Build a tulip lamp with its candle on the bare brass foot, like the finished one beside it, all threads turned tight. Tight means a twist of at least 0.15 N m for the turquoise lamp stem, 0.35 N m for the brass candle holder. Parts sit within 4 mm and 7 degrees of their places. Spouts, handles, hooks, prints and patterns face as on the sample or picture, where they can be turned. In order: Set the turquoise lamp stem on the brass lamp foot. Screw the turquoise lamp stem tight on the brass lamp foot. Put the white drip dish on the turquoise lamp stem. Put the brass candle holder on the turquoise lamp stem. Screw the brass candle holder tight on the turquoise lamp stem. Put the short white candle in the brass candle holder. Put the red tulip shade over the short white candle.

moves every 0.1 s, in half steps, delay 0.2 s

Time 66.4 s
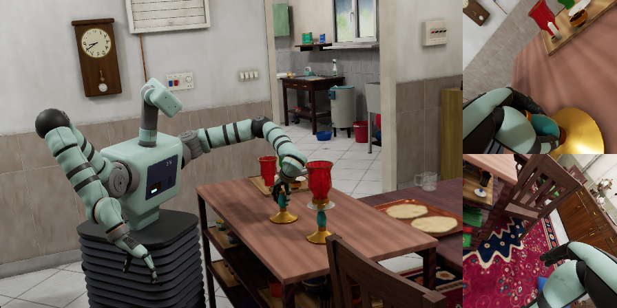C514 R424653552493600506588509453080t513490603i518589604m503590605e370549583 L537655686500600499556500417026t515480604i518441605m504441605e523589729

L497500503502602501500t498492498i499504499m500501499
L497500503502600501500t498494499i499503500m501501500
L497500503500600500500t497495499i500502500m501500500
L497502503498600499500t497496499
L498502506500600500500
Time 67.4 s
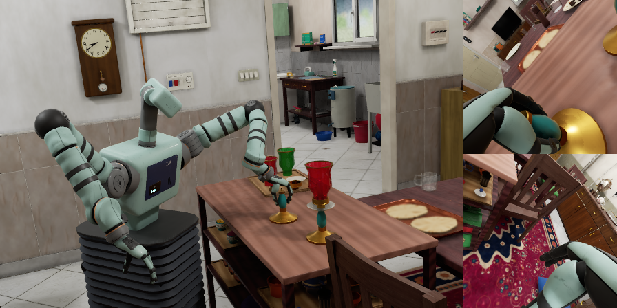C514 R424653552493600506588509453080t513490603i518589604m503590605e370549583 L537655686500600501401500483029t514483604i518441605m504441605e517576747

L498502504498602499500t499488497m500503499
L498502504499602502500t498491498i500505498m500502499
L500502504499592502500t498494499i500504499e476490531
L501502503496556498500t498496499i500504499m500502499
L502500501496520498500t498494499i499506499m500503499
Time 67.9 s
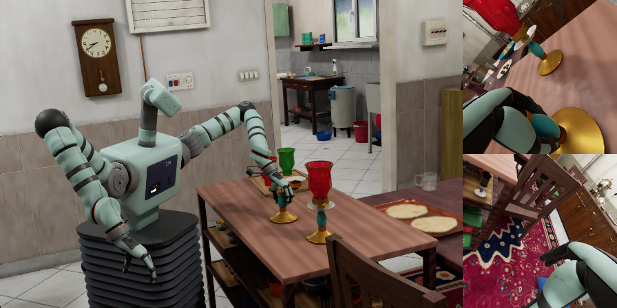C514 R424653552493600506588509453080t513490603i518589604m503590605e370549583 L536655686500600502429499571028t514481604i518440605m504440605e509579768

Lt498489497i499508498m500504499
Lt498487497i499508498
Lt498488497
L497500503500496500500t499495500i500503500m500501500
L497500503500490500500t500501500i500499500m500499500
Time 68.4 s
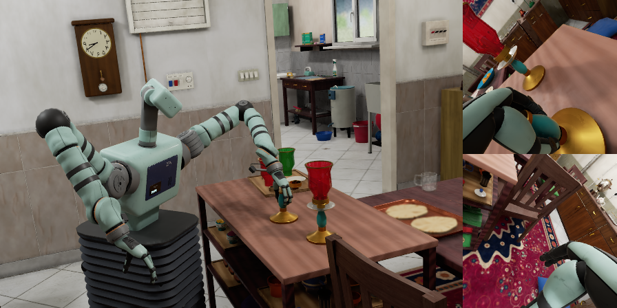C514 R424653552493600506588509453080t513490603i518589604m503590605e371549583 L537655686500600500449500586028t514481604i518441605m504441605e508578769

L497502503499470502500t500502500i500499500m500499500
L497502503498444499500t501502500i500498500m500498500
L497502501498422499500t500503500i500498500m500498500
L499502502500408500500t500504500i500498500m500497500e526488448
L497502501500404500500i500498500
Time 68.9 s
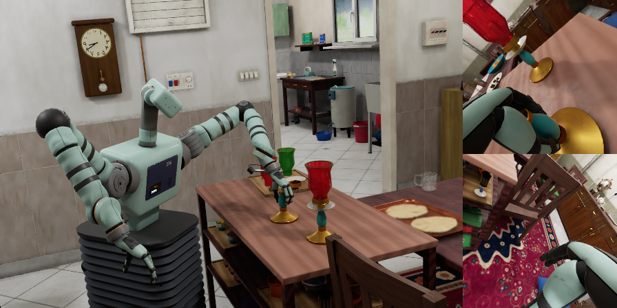C514 R424652552493600506588509453080t513490603i518589604m503590605e371549583 L537655687500600500430500572032t514483605i518438605m503438605e508579769

L498500499501402498500
L498502499503402499500
L497502501502402501500t499500500
L497502501500402500500
L497502501503402499500
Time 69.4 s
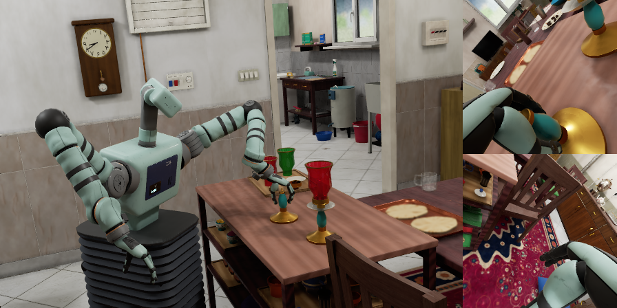C514 R424653552493600506588509453080t513490603i518589604m503590605e370549583 L537655687500600500401500489038t514486605i518436605m503436605e516577750

L497502501502402501500
L497502501500402500500
L497502501500404500500
L497502501500404500500
L499502502500404500500
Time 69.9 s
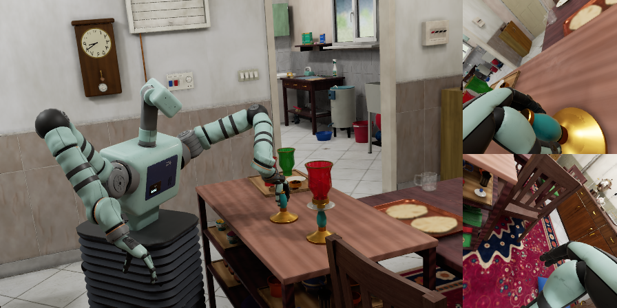C514 R424653552493600506588509453080t513490603i518589604m503590605e370549583 L537655687500600500450500413038t513486605i518436605m503435605e520580732

L499502502500404500500
L498502504499404502500
L498502504499404502500
L498502504500404500500
L499502502500402500500
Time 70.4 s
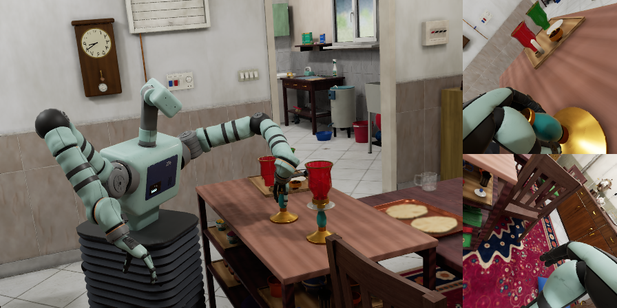C514 R424653552493600506588509453080t513490603i518589604m503590605e370549583 L536655686500600500541500409038t513486605i518436605m503435605e523588728

L499504502500404500500
L498504504500406500500
L498502504500432500500
L498500504500472500500
hold
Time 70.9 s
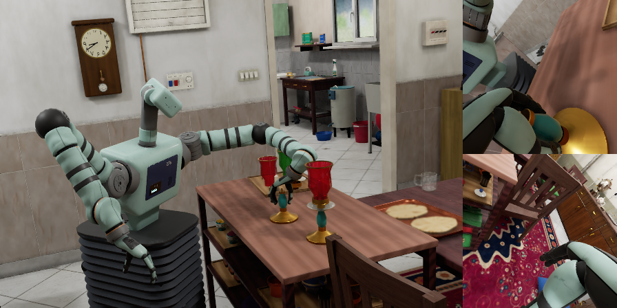C514 R424653552493600506588509453080t513490603i518589604m503590605e370549583 L537655686499600500597501477038t513486605i518436605m503435605e524600739

hold
L498502499498504499500t500499500i500501500m500501500
L497502501498512499500t500495500i500505500m500505500
L497504501501536498500
L497504501501562498500i499503500m500501500
